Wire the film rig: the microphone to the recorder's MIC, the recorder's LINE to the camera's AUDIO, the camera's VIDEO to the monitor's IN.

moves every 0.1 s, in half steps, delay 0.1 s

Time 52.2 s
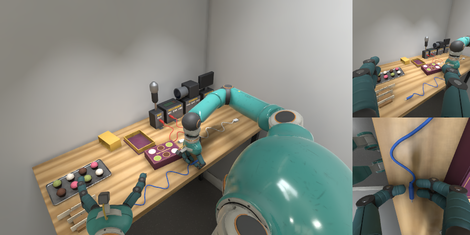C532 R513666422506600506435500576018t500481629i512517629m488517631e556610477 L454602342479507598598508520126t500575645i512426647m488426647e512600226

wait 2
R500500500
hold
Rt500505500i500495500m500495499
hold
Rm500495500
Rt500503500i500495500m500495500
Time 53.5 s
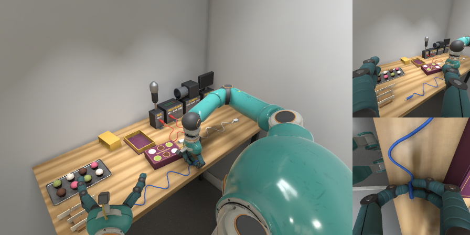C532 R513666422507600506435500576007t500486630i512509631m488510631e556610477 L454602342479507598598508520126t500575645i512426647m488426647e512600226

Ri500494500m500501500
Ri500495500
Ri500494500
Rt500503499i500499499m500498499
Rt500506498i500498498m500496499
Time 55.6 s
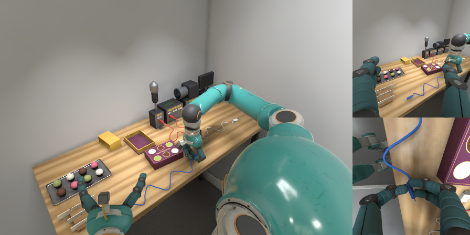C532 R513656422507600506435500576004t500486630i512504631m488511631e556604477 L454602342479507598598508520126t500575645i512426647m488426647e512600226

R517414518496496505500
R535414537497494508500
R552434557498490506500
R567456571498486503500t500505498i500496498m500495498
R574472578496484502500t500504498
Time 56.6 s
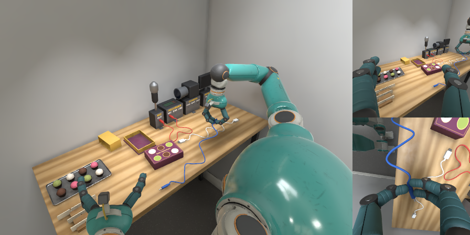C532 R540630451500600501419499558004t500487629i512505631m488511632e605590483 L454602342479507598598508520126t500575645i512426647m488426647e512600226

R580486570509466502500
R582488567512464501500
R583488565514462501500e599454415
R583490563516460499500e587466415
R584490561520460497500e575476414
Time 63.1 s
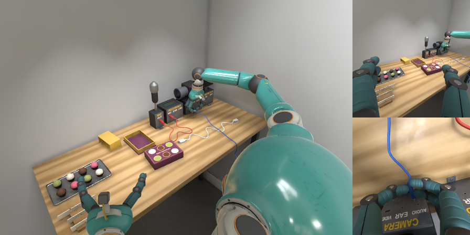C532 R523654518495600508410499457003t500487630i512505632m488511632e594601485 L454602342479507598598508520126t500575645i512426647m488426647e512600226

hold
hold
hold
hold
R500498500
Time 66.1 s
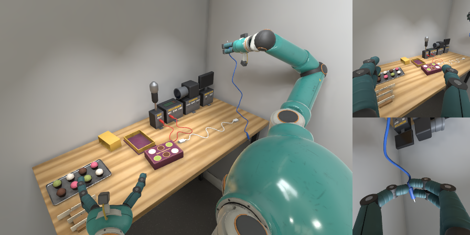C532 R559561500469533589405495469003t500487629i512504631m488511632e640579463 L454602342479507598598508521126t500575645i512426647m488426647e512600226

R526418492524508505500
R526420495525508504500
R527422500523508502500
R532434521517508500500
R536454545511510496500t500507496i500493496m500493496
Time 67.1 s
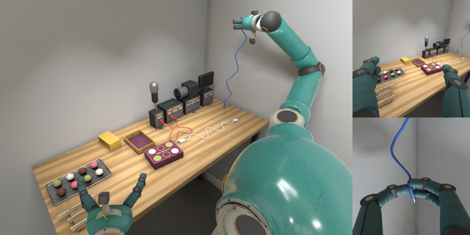C532 R575540521486520597401506485003t500487629i512504632m488511632e638579465 L454602342479507598598508520126t500575645i512426647m488426647e512600226

R521534576488506496500i500494496e506500495
R515526556492502497500
R510514533t500507496
R505508514
Rt500506497
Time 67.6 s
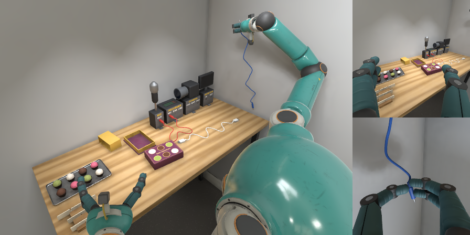C532 R579546534489526596401507487003t500487630i512504632m488511632e640579463 L454602342479507598598508521126t500575645i512426647m488426647e512600226

hold
R500498500
hold
hold
hold
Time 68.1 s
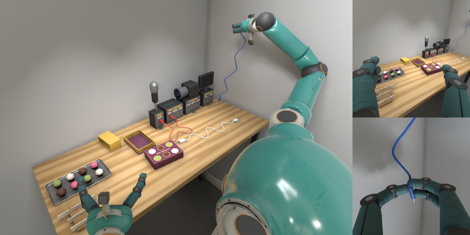C532 R579546534489526596401507487003t500487630i512504632m488511632e640579463 L454602342479507598598508520126t500575645i512426647m488426647e512600226

hold
hold
hold
hold
hold
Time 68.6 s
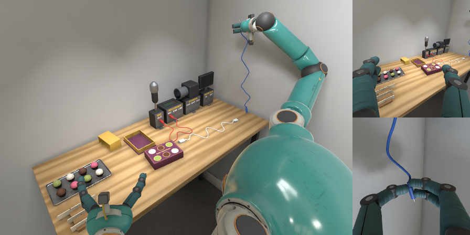C532 R579546534489526596401507487003t500487630i512504631m488511632e640579463 L454602342479507598598508520126t500575645i512426647m488426647e512600226

hold
hold
hold
hold
hold
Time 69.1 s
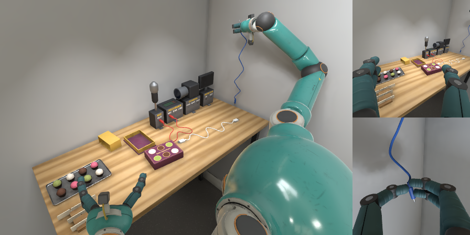C532 R579546534489526596401507486003t500487630i512504631m488511632e640579463 L454602342479507598598508520126t500575645i512426647m488426647e512600226

hold
hold
hold
hold
hold
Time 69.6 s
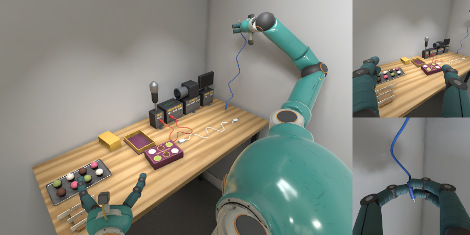C532 R579546534489526596401507486003t500487630i512504631m488511632e640579463 L454602342479507598598508520126t500575645i512426647m488426647e512600226

hold
hold
hold
hold
hold
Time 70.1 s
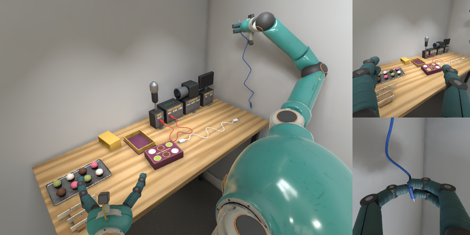C532 R579546534489526596401507486003t500487630i512504631m488511632e640579463 L454602342479507598598508520126t500575645i512426647m488426647e512600226

hold
hold
hold
hold
hold
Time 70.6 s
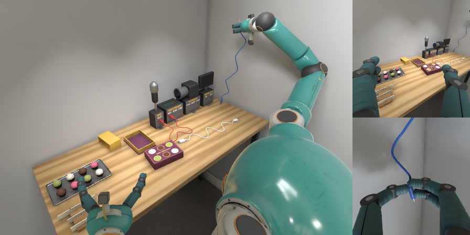C532 R579546534489526596401507486003t500487630i512504631m488511632e640579463 L454602342479507598598508520126t500575645i512426647m488426647e512600226

hold
hold
hold
hold
hold
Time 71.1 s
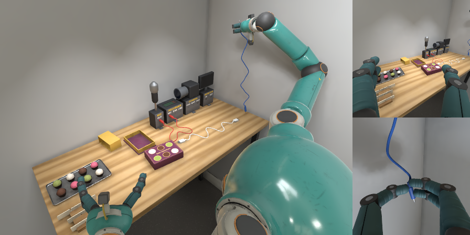C532 R579546534489526596401507487003t500487630i512504631m488511632e640579463 L454602342479507598598508520126t500575645i512426647m488426647e512600226

hold
hold
hold
hold
hold
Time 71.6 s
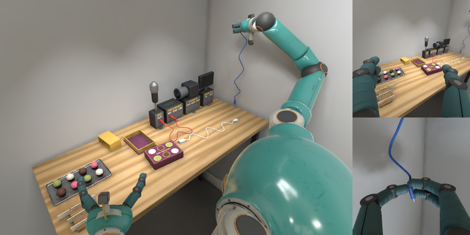C532 R579546534489526596401507486003t500487630i512504631m488511632e640579463 L454602342479507598598508520126t500575645i512426647m488426647e512600226

hold
hold
hold
hold
hold
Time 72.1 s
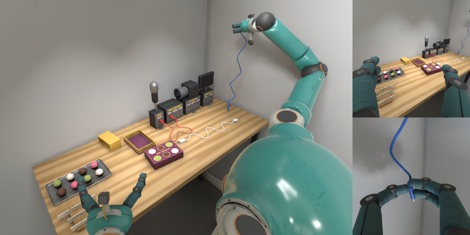C532 R579546534489526596401507486003t500487630i512504631m488510632e640579463 L454602342479507598598508520126t500575645i512426647m488426647e512600226

hold
hold
hold
hold
hold
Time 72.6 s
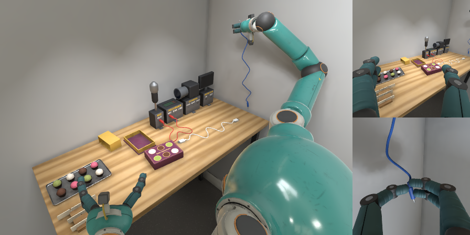C532 R579546534489526596401507486003t500487630i512504631m488510632e640579463 L454602342479507598598508520126t500575645i512426647m488426647e512600226

hold
hold
hold
hold
hold
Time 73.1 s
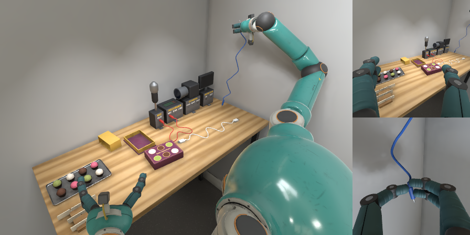C532 R579546534489526596401507486003t500487630i512504631m488510632e640579463 L454602342479507598598508520126t500575645i512426647m488426647e512600226

hold
hold
hold
hold
hold
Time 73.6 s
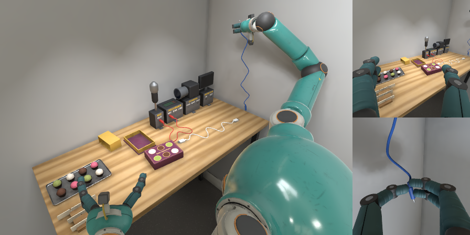C532 R579546534489526596401507486003t500487630i512504631m488510632e640579463 L454602342479507598598508520126t500575645i512426647m488426647e512600226

hold
hold
hold
hold
hold
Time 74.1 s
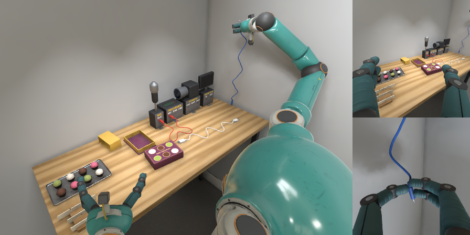C532 R579546534489526596401507486003t500487630i512504631m488510632e640579463 L454602342479507598598508520126t500575645i512426647m488426647e512600226

hold
hold
hold
hold
hold
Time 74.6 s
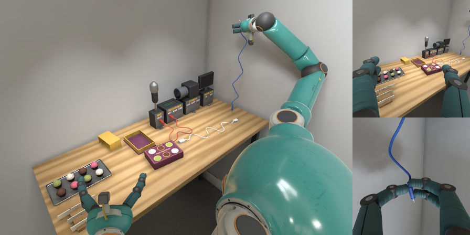C532 R579546534489526596401507486003t500487630i512504631m488510632e640579463 L454602342479507598598508520126t500575645i512426647m488426647e512600226

hold
hold
hold
hold
hold
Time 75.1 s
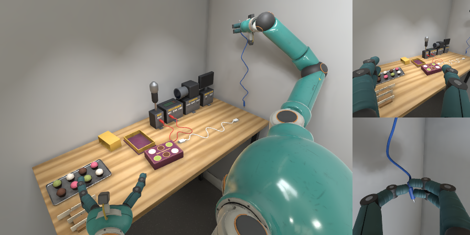C532 R579546534489526596401507486003t500487630i512504631m488510632e640579463 L454602342479507598598508520126t500575645i512426647m488426647e512600226

hold
hold
hold
hold
hold
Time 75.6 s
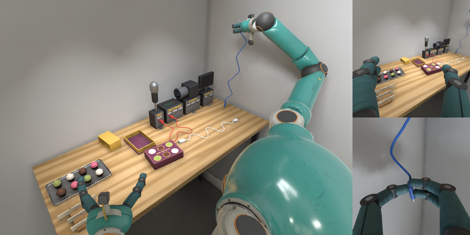C532 R579546534489526596401507486003t500487630i512504631m488510632e640579463 L454602342479507598598508520126t500575645i512426647m488426647e512600226

R496502499
R492502497
R486504495
R482504494
R479504494
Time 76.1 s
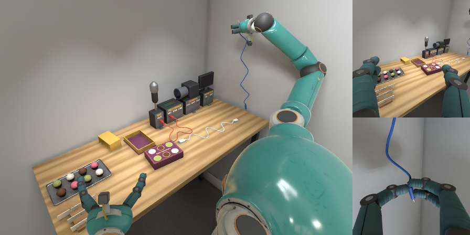C532 R577547533489526596401507487003t500487630i512504631m488510632e639579464 L454602342479507598598508520126t500575645i512426647m488426647e512600226

R478504493
R478506493
R478508493
R479508494
R481508496
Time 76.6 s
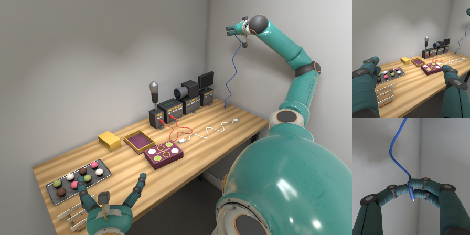C532 R570549531489526596401507487003t500487630i512504631m488510632e635580467 L454602342479507598598508520126t500575645i512426647m488426647e512600226

R486510495
R488510496
R490512497
R491514498
R494514498
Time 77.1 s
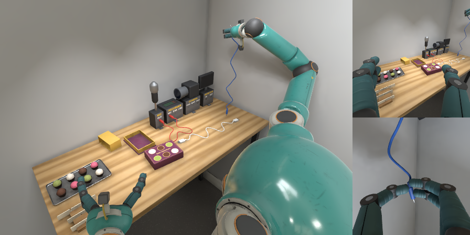C532 R567551530489526596401507487003t500487630i512504631m488510632e634580468 L454602342479507598598508520126t500575645i512426647m488426647e512600226

R496516499
R497518500
R497518500498500499500
R497520500
R500520500
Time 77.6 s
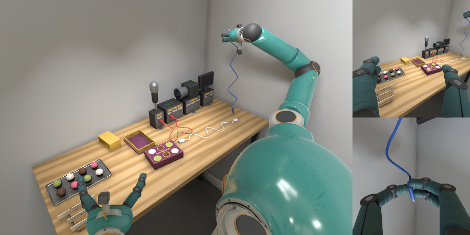C532 R566556530489526596401507487003t500487630i512504631m488510632e635580467 L454602342479507598598508520126t500575645i512426647m488426647e512600226

R501522498
R498524499
R492528497497500500500
R488532493494500501500
R475550484487498500500
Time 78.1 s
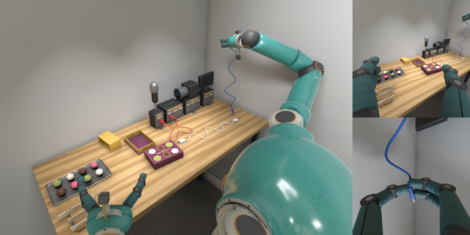C532 R565563530489528596401507487003t500487630i512504631m488510632e638579465 L454602342479507598598508520126t500575645i512426647m488426647e512600226

R461568475480494500500
R451570468473490502500
R448566466468488503500
R448560463465486506500
R446556462464482508500
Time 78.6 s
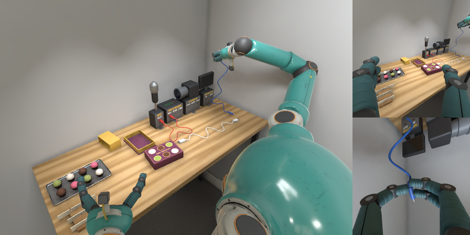C532 R553581522481548586402502478003t500487630i512504631m488510632e634580468 L454602342479507598598508521126t500575645i512426647m488426647e512600226

R446558462468480506500
R448564466472482504500
R450570467477484500500
R453576467481486496500
R456580469482488491500
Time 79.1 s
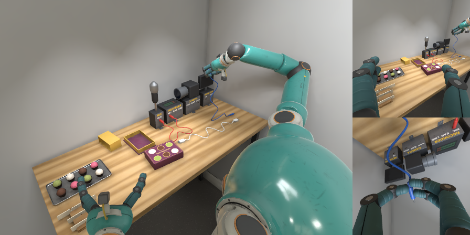C532 R539599511468568566407491464003t500487630i512504631m488510632e629582472 L454602342479507598598508520126t500575645i512426647m488426647e512600226

R458580473481488486500
R460578477476490482500e448518529
R461574478470492477500e437518530
R463568479462494474500
R463568482458494473500
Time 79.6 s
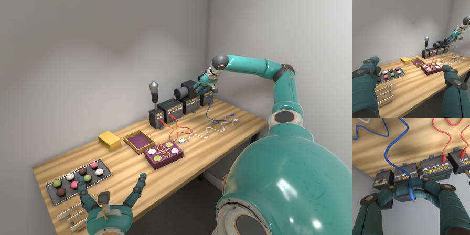C532 R528620504476586545410497457003t500487630i512504631m488510632e617587479 L454602342479507598598508521126t500575645i512426647m488426647e512600226

R464570485456494475500
R463572489460496477500
R458576499469498482500
R456580509478498489500
R459578521488498493500
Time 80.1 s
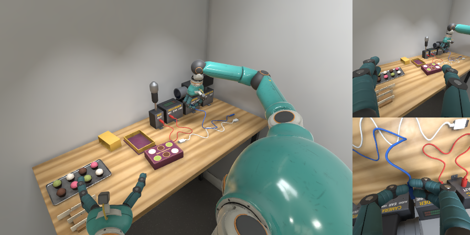C532 R518641501494599511411500454003t500487630i512504631m488510632e595596485 L454602342479507598598508521126t500575645i512426647m488426647e512600226

R464568531
R475546526500500500500t500507496
R485524516t500508496i500493496m500493496
R494510508t500507496i500494496
Rt500506497i500494497m500494497
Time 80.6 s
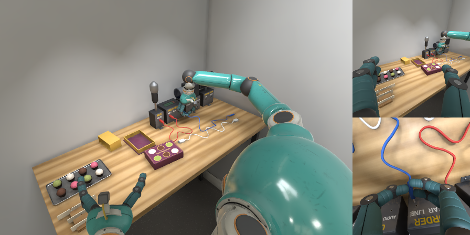C532 R510654506496600506412500453003t500487630i512504631m488510632e584604485 L454602342479507598598508521126t500575645i512426647m488426647e512600226

hold
hold
R499500502
R496502505500498500500
R495504506
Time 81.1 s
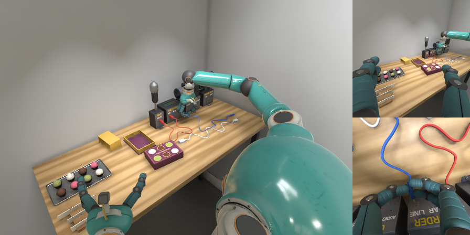C532 R510654507496600507412500453003t500487630i512504632m488510632e584604485 L454602342479507598598508520126t500575645i512426647m488426647e512600226

R495504506
R496504509500498500500
R496504509
R495504506
R495504506502498501500
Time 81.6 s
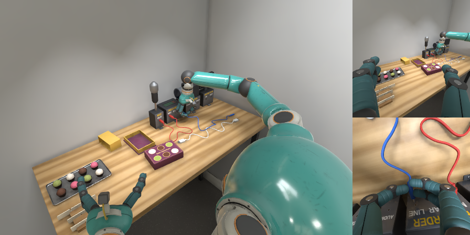C532 R509655509496600506412500452003t500487630i512504632m488510632e582605485 L454602342479507598598508520126t500575645i512426647m488426647e512600226

R494502508
R494502508
R492502507
R494500508
R500500500500500500500t500508496i500493495m500493496
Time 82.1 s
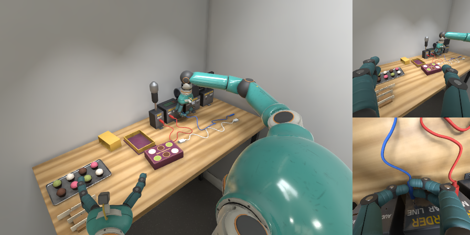C532 R507656510496600507413500451003t500487630i512504632m488510631e581606485 L454602342479507598598508520126t500575645i512426647m488426647e512600226

hold
Rm500493496
hold
hold
hold
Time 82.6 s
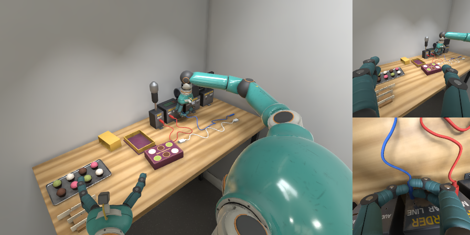C532 R507656510496600507413500451003t500487630i512504632m488510631e581606485 L454602342479507598598508520126t500575645i512426647m488426647e512600226

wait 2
R500498500
R501498498
R502498497500498500500
R501498498500496500500
R499498502
R498498503500498500500
R496500505
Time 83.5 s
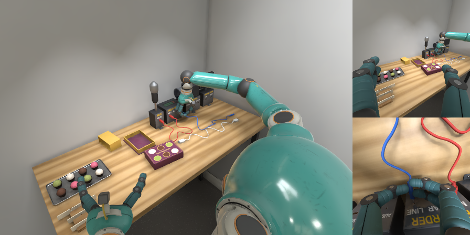C532 R508656510496600506414500449003t500487630i512504632m488510631e581605485 L454602342479507598598508520126t500575645i512426647m488426647e512600226

R496500505
R495500504
R496498505
R496496505t500509495i500492495m500492496
R495494506
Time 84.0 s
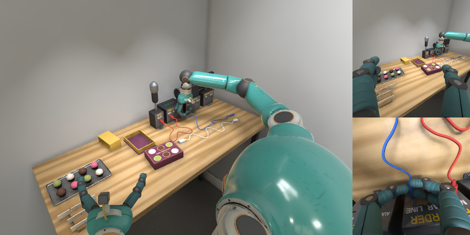C532 R507655511496600506414500449003t500487630i512504632m488510631e580606485 L454602342479507598598508520126t500575645i512426647m488426647e512600226

hold
hold
hold
hold
hold
R498500503
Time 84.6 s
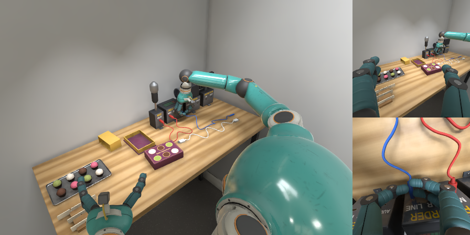C532 R506655511496600506414500449003t500487630i512504632m488510632e579605485 L454602342479507598598508520126t500575645i512426647m488426647e512600226

hold
R498500503
R496500505
hold
R495500506
R494500508
R499500502
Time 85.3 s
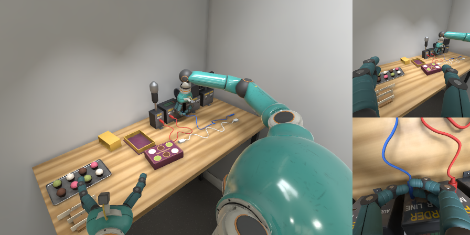C532 R506655511496600506414500449003t500487630i512504632m488510632e579605485 L454602342479507598598508520126t500575645i512426647m488426647e512600226

hold
hold
hold
hold
hold
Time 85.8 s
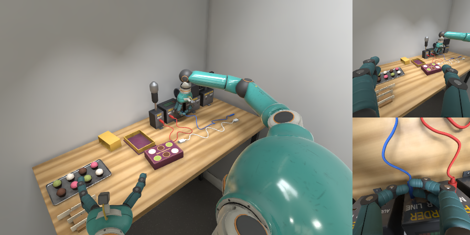C532 R506655511496600506414500449003t500487630i512504632m488510632e579605485 L454602342479507598598508520126t500575645i512426647m488426647e512600226

R500500500
hold
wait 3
Rt500507496i500496496m500495496
Rt500501498i500504498m500501498
Rt500497500i500511499m500505499
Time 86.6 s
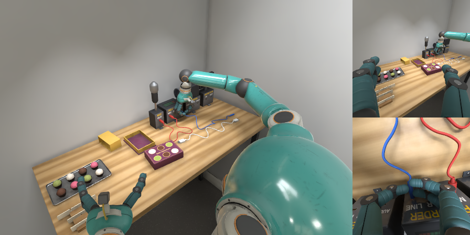C532 R506655511496600506414500449003t500487630i512505631m488510632e579605485 L454602342479507598598508520126t500575645i512426647m488426647e512600226

Rt500495500i500511499m500506499
Ri500510500m500506499
Ri500505500m500503500
Rt500499500i500501500
hold
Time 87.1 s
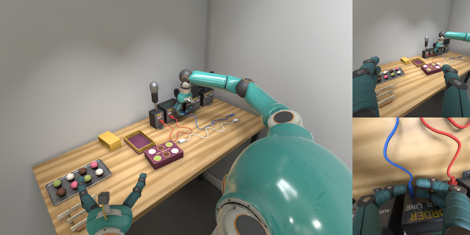C532 R506655511496600506414500449017t500482629i512517630m488516631e579605485 L454602342479507598598508520126t500575645i512426647m488426647e512600226

R499502502500494500500
R500502503502486501500
R500502503503482500500
R500500503503482500500
R499500502502486501500
R499500502500490500500
